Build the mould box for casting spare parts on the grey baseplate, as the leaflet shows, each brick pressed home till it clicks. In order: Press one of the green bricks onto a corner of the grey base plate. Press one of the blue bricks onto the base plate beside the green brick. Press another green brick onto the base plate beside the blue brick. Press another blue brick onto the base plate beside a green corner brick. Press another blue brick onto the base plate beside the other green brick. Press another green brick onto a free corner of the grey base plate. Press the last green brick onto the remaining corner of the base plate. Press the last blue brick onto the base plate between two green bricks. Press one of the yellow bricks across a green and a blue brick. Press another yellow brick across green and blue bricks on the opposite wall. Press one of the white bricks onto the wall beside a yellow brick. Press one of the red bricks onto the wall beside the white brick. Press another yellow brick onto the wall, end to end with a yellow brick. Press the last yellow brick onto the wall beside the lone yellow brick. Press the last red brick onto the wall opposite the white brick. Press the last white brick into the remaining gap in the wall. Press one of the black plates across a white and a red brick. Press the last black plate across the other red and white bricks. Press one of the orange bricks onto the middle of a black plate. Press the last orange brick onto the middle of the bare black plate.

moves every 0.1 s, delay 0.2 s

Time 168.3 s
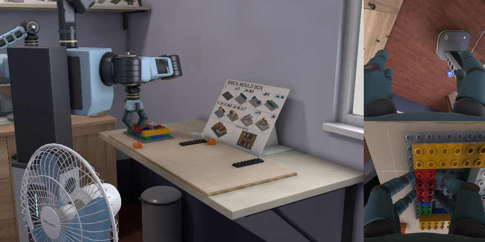C512 R447614726502600501585498552026t519480629i519523631m481523630r481480630e491539667 L332554727500600500590500456112t519566631i519434631m481434631r481566631e284534680

R502489498t500490501i500510500m500511500r500488500
R507480497500499501500t500487501i500511500m500512500r500485500
R527478495500494501500t500490501i500508500m500507500r500489500
R550483493500489501500r500495500
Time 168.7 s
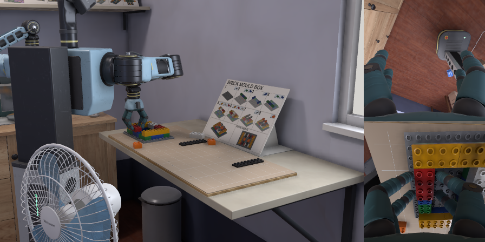C512 R447612726502600501585498553043t519471630i519530631m481531631r481471631e492538666 L332554728500600500590500456112t519566631i519434631m481434631r481566631e284534679

R568490490500485500500
R578495489499483500500t500500501m500500501
R582497489499483500500
R582499489499483500500
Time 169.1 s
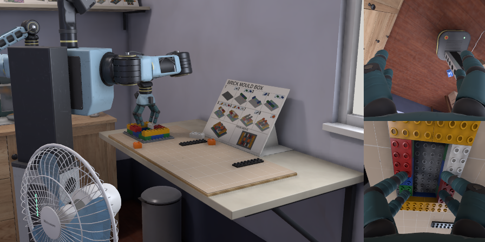C512 R467607723501600501576499565052t519466631i519534631m481534631r481466631e504536657 L332554728500600500590500456112t519566631i519434631m481434631r481566631e284534679

R582500489500482500500e524499471
R582501488500482500500e520498474
R579502489500483500500e514500480
R573504490499485499500e509504484
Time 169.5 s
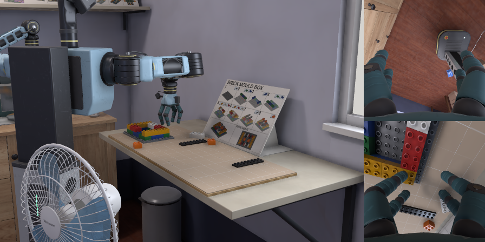C512 R496607720500600501560500580052t519466631i519534631m481534631r481466631e513535646 L332554728500600500590500456112t519566631i519434631m481434631r481566631e284533679

R557508492499488499500
R540509494500491499500
R522507496
hold
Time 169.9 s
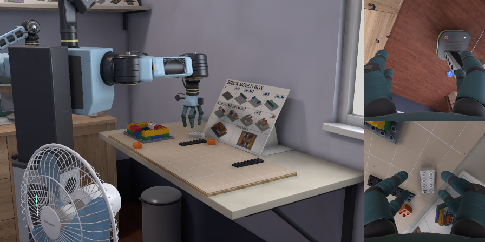C512 R517609717499600500547500588052t519466631i519534631m481534631r481466631e516537642 L332554728500600500590500456112t519566631i519434631m481434631r481566631e284533679

R502500498500499499500
R500500499
hold
hold
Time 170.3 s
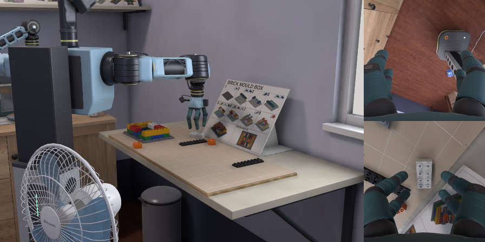C512 R519610717500600500545500589052t519466631i519534631m481534631r481466631e516538642 L332554728500600500590500456112t519566631i519434631m481434631r481566631e284533679

R500509499t500505500i500495501m500495500r500505501
R500518498
R500523498t500505499i500495500m500495499
R500522498t500505500i500495500m500494500r500505500
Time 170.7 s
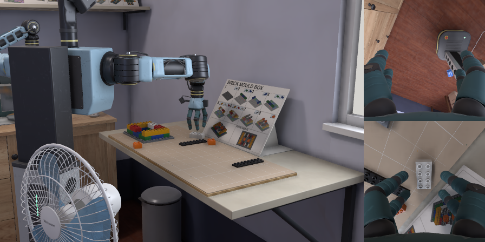C512 R519613717500600500545500589046t519469631i519531631m481531631r481469631e515539642 L332554728500600500590500456112t519566631i519434631m481434631r481566631e284533679

R500517499t500505500i500494500m500495500r500506500
R500512499t500505500m500495500
R500506499t500505500i500495500m500495500r500506500
Rt500505500i500494500m500495500r500506500
